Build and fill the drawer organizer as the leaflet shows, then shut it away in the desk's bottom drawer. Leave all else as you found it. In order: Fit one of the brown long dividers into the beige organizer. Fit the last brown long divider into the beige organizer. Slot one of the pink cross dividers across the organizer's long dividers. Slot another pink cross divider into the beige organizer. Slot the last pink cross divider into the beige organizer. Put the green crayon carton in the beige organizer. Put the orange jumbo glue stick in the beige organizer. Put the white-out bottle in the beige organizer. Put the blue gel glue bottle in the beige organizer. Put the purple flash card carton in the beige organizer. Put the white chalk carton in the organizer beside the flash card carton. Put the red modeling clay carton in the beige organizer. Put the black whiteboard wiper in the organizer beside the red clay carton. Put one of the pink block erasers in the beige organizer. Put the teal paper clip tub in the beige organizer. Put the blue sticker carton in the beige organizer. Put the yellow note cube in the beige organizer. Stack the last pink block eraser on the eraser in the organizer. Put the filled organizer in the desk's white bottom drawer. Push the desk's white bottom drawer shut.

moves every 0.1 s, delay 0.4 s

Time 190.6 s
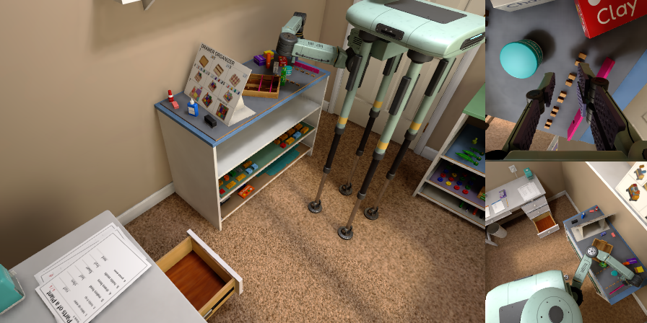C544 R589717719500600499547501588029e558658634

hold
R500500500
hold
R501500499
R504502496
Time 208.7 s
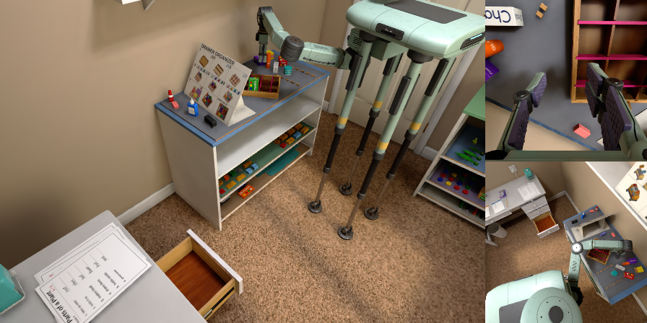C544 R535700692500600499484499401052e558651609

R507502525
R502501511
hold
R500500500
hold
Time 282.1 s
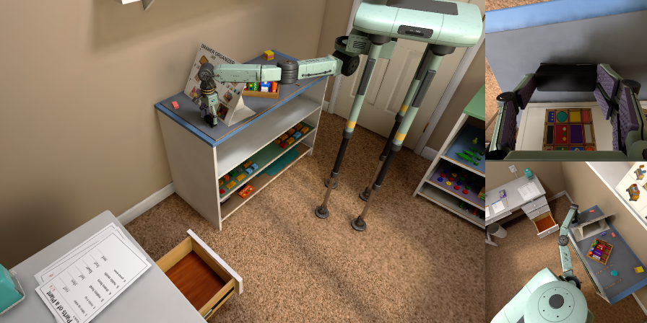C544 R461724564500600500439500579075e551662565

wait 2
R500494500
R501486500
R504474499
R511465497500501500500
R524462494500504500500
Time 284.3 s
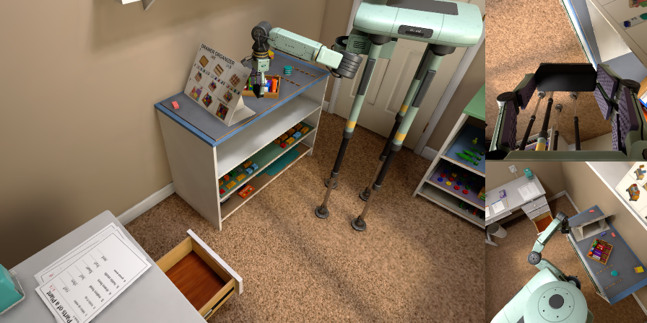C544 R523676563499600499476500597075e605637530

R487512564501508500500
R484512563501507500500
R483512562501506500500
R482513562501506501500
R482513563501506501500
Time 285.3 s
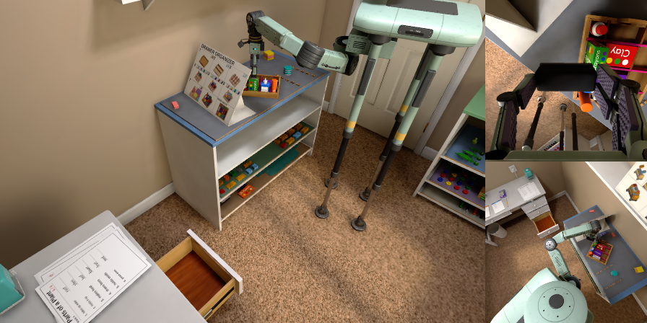C544 R514688632501600499509501600075e566636556

R491527530501503501500
R495531515
R498526505
R499517501
R500508500
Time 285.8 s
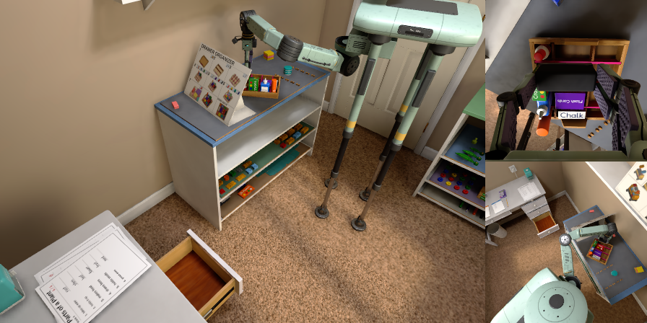C544 R508699656500600500516500599075e551640576

hold
hold
R500504500
R499509500
R500517500
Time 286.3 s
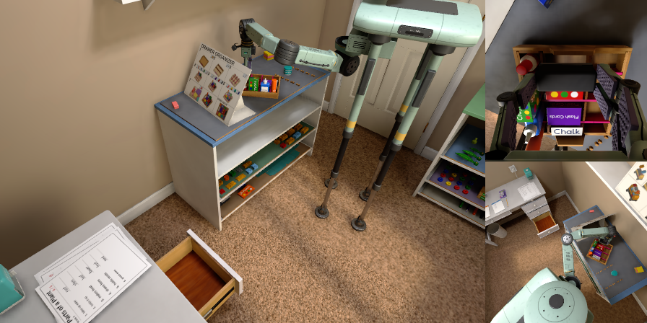C544 R508705656500600500516500599075e550644576

R500522500
R501524501
R501521501
R501519501
R500515501
R500511500
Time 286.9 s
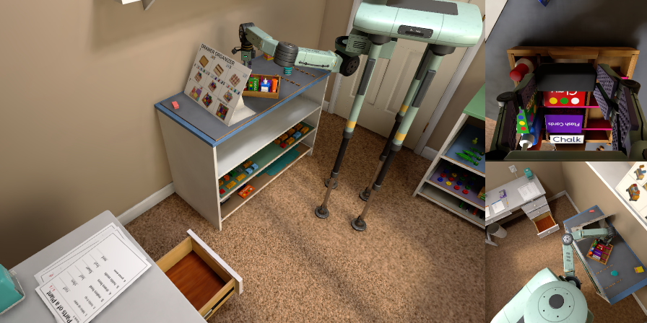C544 R507713656500600500516500599075e549648576

R500507500
R500503500
R500501500500501500510
R500500500500501500508
hold
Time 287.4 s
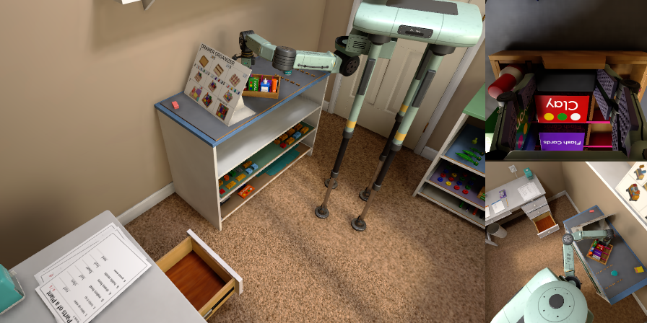C544 R508722657500600500516500599075e548652576

hold
hold
hold
R502481498
R505461495
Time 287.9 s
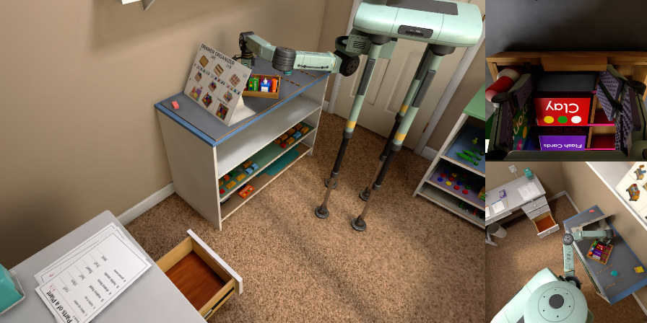C544 R508722657500600500517500599083e548652576

R508446492e510477493
R510440490
R511438489
R511438490
R511437490
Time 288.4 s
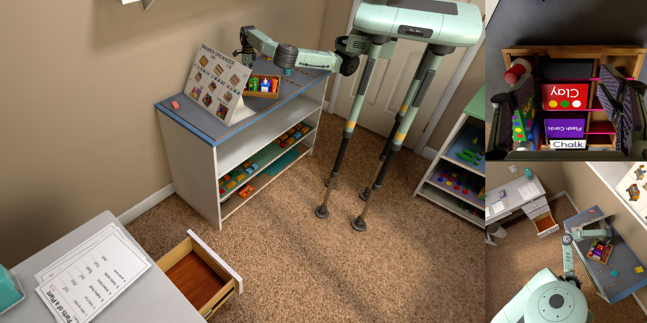C544 R510705655499600501517500599083e551645574

R511437490
R510442490e508485502
R509449491e502494503
R506464494e501495504
R503478497
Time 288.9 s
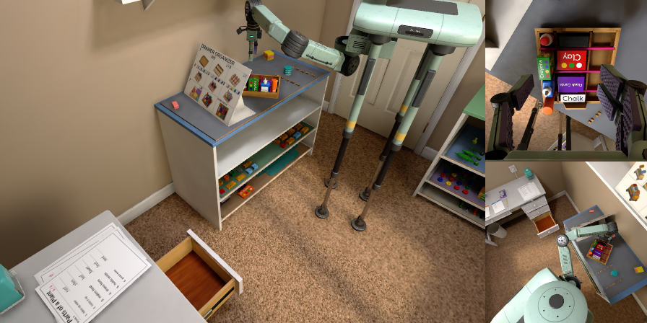C544 R516671649499600501517500599083e559630571

R502490498
hold
R500500500
hold
hold
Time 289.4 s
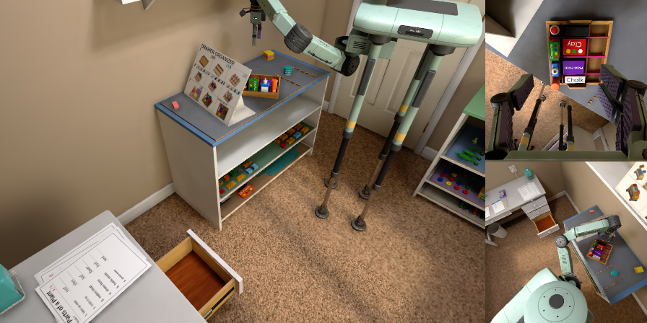C544 R519657647500600500517500599083e560627572

hold
B503502502
B509508509
B517515518
B526523528
B533530536
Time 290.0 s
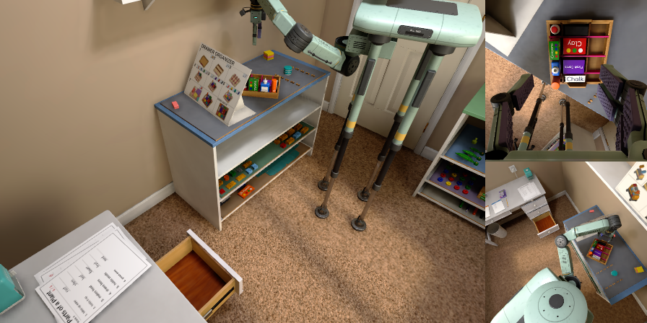C544 R518657646500600500517500599083e560627572

B539536542
B542539545
B545542549
B545542549
B542538545
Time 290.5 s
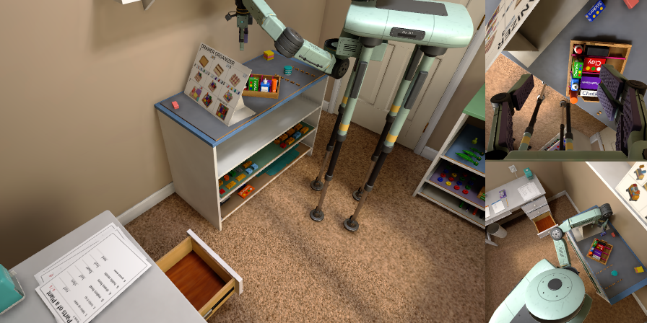C544 R491657619500600500504500600083e544627553

B538535541
B532529535
B525523528
B517516520
B509508510
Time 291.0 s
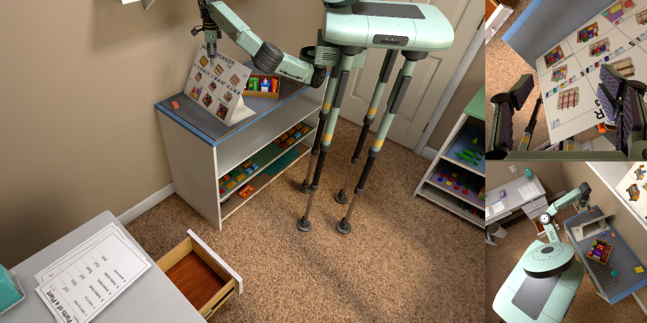C544 R461657579500600500489500599083e522627519

hold
hold
hold
hold
hold
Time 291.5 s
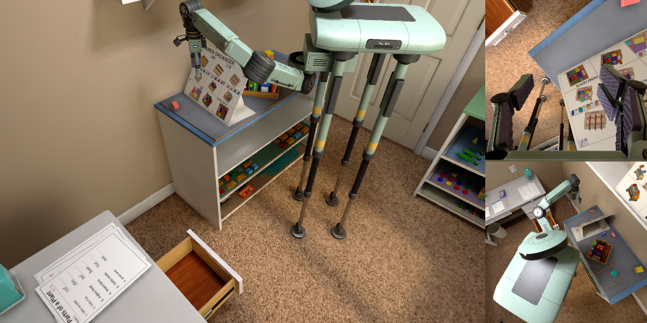C544 R452657563500600500483500598083e516627506

hold
R496506504500504500466
R490515509500509500500
R482528518500516500500
R475538524500522500500
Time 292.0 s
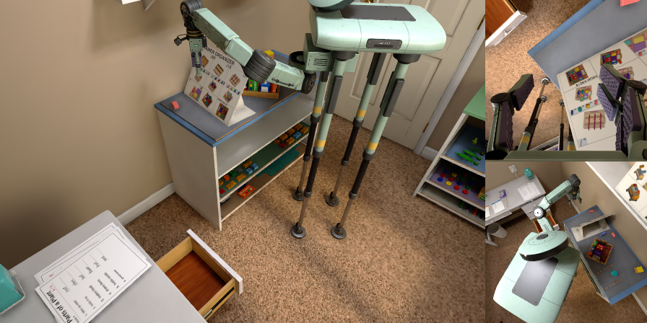C544 R452657563500600500483500599083e516627507

R470545529500526500500
R468547531500528500500
R469547531500528501500
R469547531500528501500
R468547530500528501500
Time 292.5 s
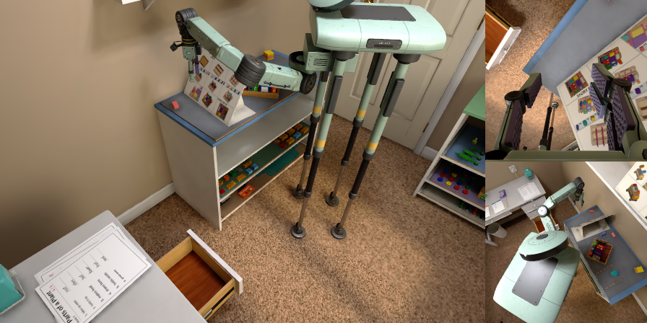C544 R440675574501600500520500598050e504636512

R467548531501529501500
R468548531501528501500
R469547530500528501500
R470545529500527502500
R474539525500523502500
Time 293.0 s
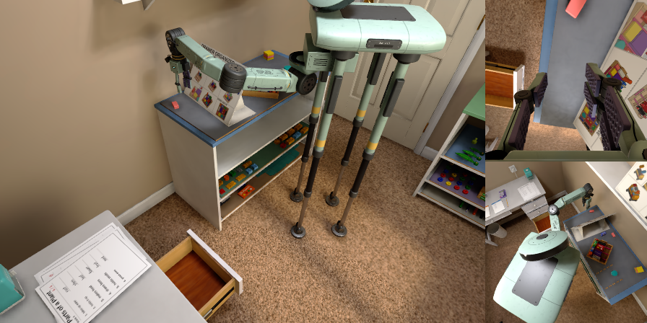C544 R423701591501600500566499575049e489651528

R480528518500517501500
R488517511501511501500
R494507505
hold
R499500500500500501500
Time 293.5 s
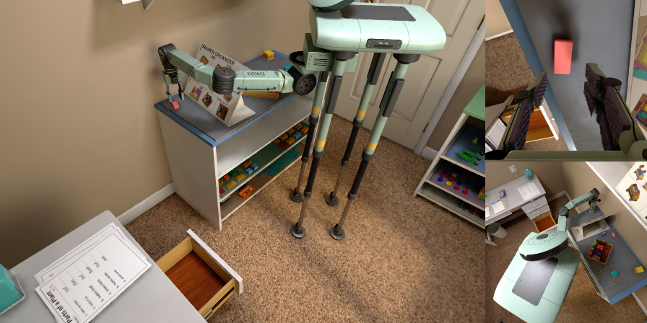C544 R410720604501600500591499543049e480663547

R500500500
R500501500
R500506501500498500500
R500513501500496500500
R500514501
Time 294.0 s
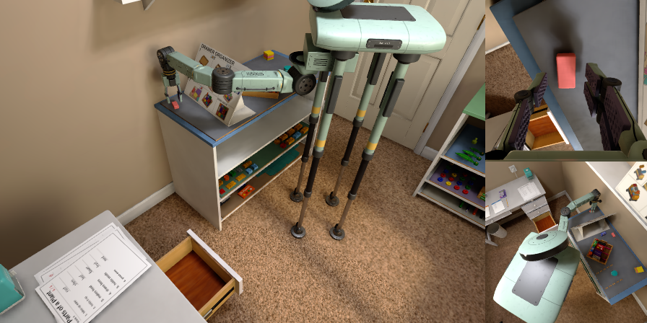C544 R409722605500600500592500540049e480664548

R500510500
hold
hold
R500500500500500500466
hold
